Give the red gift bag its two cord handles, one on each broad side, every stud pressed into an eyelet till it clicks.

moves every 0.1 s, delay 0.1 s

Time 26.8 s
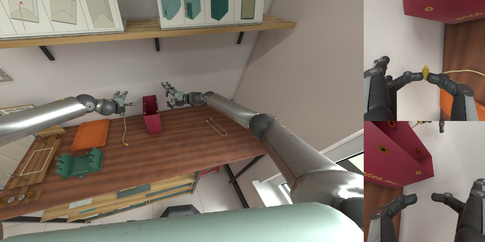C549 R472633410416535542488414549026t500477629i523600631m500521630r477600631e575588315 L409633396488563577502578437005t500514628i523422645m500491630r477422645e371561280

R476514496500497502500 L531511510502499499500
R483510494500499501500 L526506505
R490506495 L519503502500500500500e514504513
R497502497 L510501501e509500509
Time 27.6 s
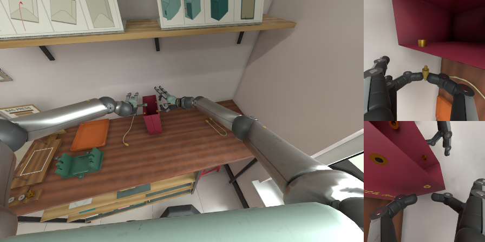C549 R462639410414532539490413549026t500477629i523600631m500521630r477600631e560591316 L422639401487562578505579438005t500514628i523422645m500491630r477422645e380566291

hold
L501499500
R503498498 L502499501
L503498500
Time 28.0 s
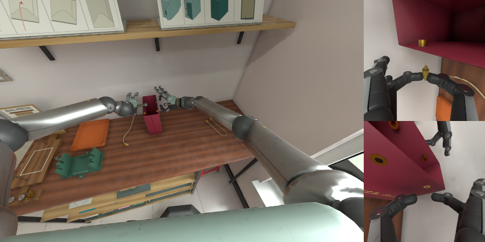C549 R462639410414532539489413549026t500477629i523600631m500521630r477600631e560591316 L422639401487562578505579438005t500514628i523422645m500491630r477422645e381566291

hold
hold
hold
R499498499 L506499501500499499500
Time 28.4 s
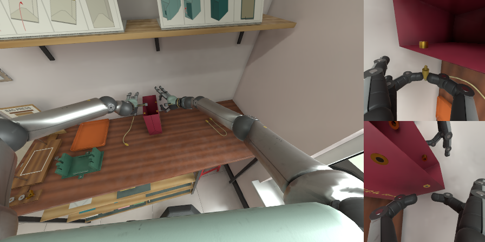C549 R462639409414532539489413549026t500477629i523600631m500521630r477600631e560591316 L423638401487562578505579438005t500514628i523422645m500491630r477422645e381566291

R496497500500499501500 L511498502501498498500
R494496500 L514498503501498498500
R494496500 L514498503
R496497499500500501500 L512497502500499499500
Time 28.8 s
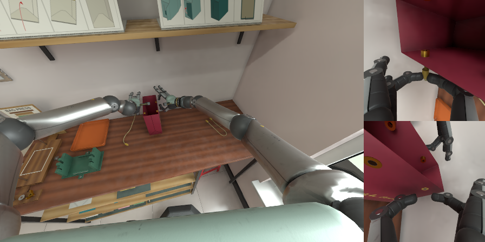C549 R460638410413532538490413549026t500477629i523600631m500521630r477600631e558590316 L427638403487561578508579439005t500514628i523422645m500491630r477422645e383568293

R497498499 L508498501500499499500
L506498500
R499498498 L506498500
R499498497 L506499500
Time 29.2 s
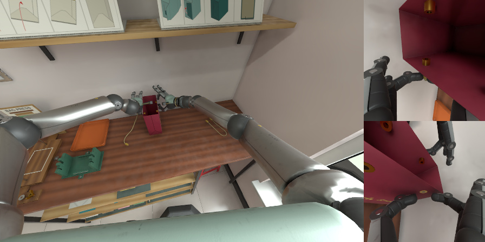C549 R458638411413531538490413549026t500477629i523600631m500521630r477600631e555590316 L430638404487562578509579439005t500514628i523422645m500491630r477422645e386568295

R497498497 L506499500
R495498496 L508498500
R492498495 L510498500e507499506
R491497494t500499501 L511499500e509499507
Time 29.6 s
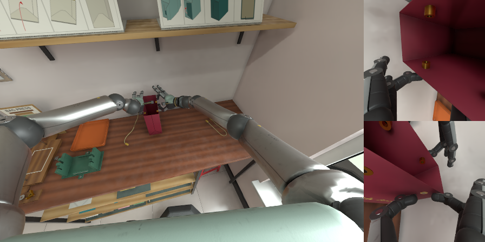C549 R458638411413531538490413549025t500478628i523600631m500521630r477600631e555590316 L431638404486562578510579439005t500514628i523422645m500491630r477422645e387569295

R490497494 L511499500
Rt500499502m500501501
hold
Rt500498503
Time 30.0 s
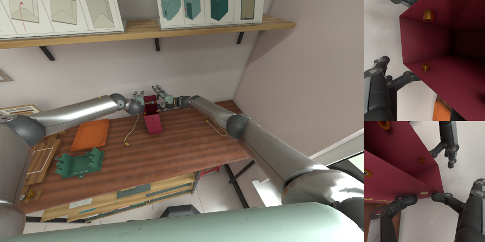C549 R457638411413532538490413549025t500478627i523600631m500521630r477600631e554590316 L432638404487562578509579439005t500514628i523422645m500491630r477422645e387568296

hold
R495497495m500501502 L508499500
R499497495t500498504 L506499500
R502497497 L503499499
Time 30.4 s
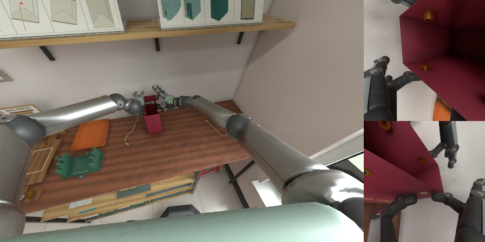C549 R458638411413532538490413549025t500478628i523600631m500521630r477600631e554590317 L432638404487562578509579439005t500514628i523422645m500491630r477422645e387568296

R505497498t500497503 L500499498
R508498499 L498499498
R511499500t500499500m500500499 L497499498
Rt500501498 L499498499501499500500
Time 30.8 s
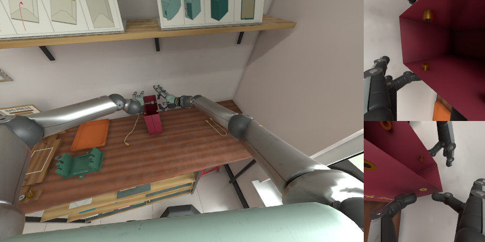C549 R460638411413531538490413549028t500476631i523600631m500522632r477600631e556590316 L432638404487562578509579439005t500514628i523422645m500491631r477422645e387568296

L500498499
hold
hold
hold
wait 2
